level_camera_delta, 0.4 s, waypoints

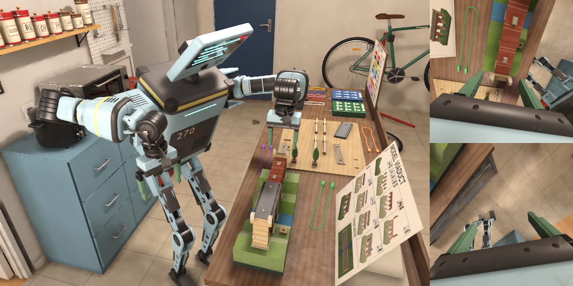R -189 573 777, 0 100 0, -74 0 -67, 110. L 218 561 996, 0 100 1, -94 -1 34, 75. Base. Camera 788, -2 48 88, 100 5 0

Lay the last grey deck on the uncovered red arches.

R500500501500500500500 L595534607500506500502 B500500500
